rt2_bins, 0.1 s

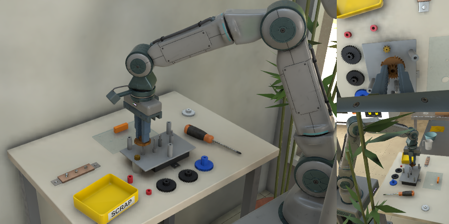R 441 282 952, 0 0 -100, 100 4 0, 16. Camera -422 875 1617, 68 -54 -49, -61 -79 2

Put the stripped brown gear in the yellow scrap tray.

0 126 132 138 128 128 119 255
